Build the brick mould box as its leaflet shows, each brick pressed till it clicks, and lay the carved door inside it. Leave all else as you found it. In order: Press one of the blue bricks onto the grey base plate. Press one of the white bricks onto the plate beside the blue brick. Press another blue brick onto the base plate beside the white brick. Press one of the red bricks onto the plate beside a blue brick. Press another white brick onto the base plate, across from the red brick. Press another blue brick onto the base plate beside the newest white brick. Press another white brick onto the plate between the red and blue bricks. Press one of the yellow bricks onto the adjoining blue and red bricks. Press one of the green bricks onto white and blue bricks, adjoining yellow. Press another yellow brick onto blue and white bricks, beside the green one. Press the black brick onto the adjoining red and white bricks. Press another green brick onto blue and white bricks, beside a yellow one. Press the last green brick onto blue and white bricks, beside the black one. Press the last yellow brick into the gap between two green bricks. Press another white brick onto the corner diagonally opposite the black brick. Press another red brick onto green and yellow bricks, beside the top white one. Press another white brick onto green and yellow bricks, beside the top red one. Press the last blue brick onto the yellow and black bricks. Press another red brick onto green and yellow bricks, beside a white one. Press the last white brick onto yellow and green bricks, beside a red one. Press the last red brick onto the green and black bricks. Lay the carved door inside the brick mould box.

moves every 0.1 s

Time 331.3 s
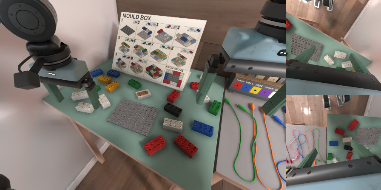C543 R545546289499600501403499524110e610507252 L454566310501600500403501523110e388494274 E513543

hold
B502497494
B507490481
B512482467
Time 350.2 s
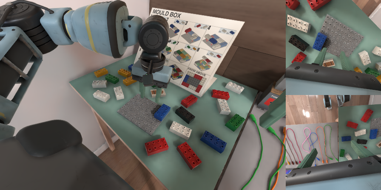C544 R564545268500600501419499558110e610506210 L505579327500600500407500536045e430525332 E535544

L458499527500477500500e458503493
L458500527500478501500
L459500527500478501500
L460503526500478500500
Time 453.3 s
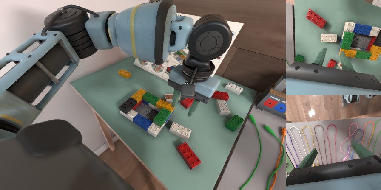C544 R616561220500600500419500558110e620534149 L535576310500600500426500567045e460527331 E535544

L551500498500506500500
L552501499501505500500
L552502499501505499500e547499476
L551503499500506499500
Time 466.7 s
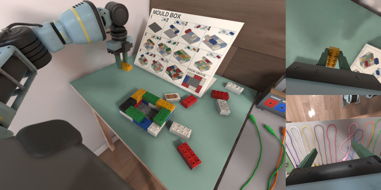C544 R616560219500600500419500558110e620534149 L478578379500600501560499580031e417537332 E535544

L517491453
L518496452e493497498
L518498451499501500500e497496499
L519499451e500498501
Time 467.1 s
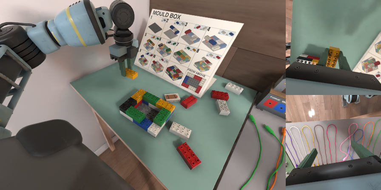C544 R616561220500600500419500558110e620534149 L485576358500600501560500580031e414537331 E535544

L519500451e503499500
L519500451e506498502
L518500451e510496502
L518500451
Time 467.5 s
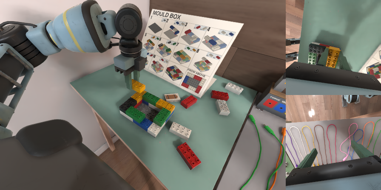C544 R616561220500600500419500558110e620535149 L492576340500600501561500580031e417535332 E535544

L518500451499501500500
L518500453
L517502454
L515503460
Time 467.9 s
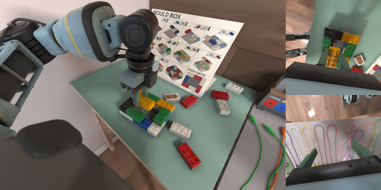C544 R616560219500600500419500558110e620534149 L500576316500600500561500579031e426534334 E535544

L513505467500501500500
L509508477e515499502
L505510486e509500501
L502507493e503502501
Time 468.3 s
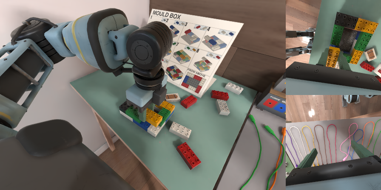C544 R616561220500600500419500558110e620534149 L503578306500600500562500579031e433534334 E535544

Le501501500
hold
hold
hold
